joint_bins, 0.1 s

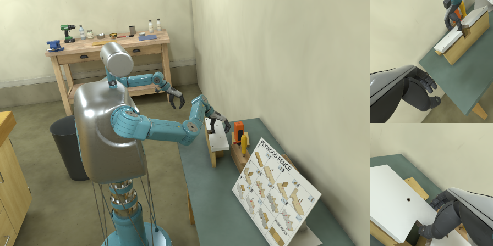R joints 67 -1 -65 67 17 -90 74, 595 -6 125, -1 -1 -100, 95 -32 -1, 47, tips 15 15 124, 21 77 125, 5 77 125. L joints 30 70 -26 110 72 -58 3, 476 353 158, -1 -3 -100, -91 42 -1, 19, tips 15 -30 124, 24 -63 125, 6 -63 125. Torso joints 331. Base. Camera -114 -1445 1055, 29 83 -47, 93 -37 -8

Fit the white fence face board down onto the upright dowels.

128 128 128 128 128 129 128 87 127 118 130 129 134 130 128 131 129 128 128 128 128 128 128 128 50 128 128 128 128 128 128 128 128 128 128 128 128 128
